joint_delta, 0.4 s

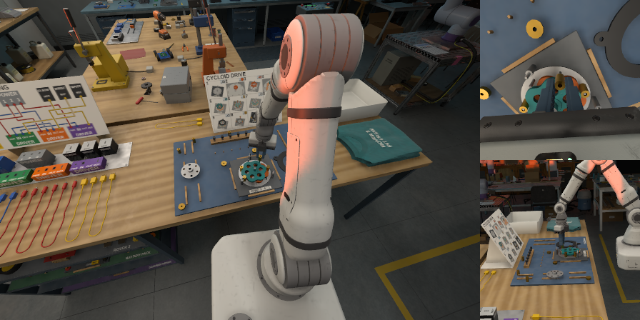R joints 1 27 121 0 32 16, 504 -11 80, 1 0 -100, -30 -95 0, 15. Torso joints 544. Base. Head -6 52. Camera -2 142 708, 61 -7 -79, -11 -99 0

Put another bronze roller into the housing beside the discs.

R500509500500491500485 B500500500
